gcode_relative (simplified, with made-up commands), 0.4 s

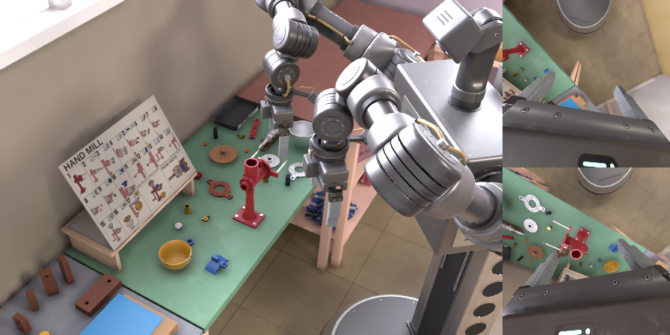R 389 -238 1003, 0 0 -100, 0 100 0, 110. L 372 106 1110, 0 0 -100, 0 100 0, 110. Base. Camera 662 896 1908, -13 -75 -65, -98 17 0

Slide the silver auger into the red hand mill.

T1 G91 G1 X-1.1 Y-1.3 Z0.3
T2 G91 G1 X0.9 Y-0.7 Z-0.7
M100 (base) 7.2 -0.2 -3.7
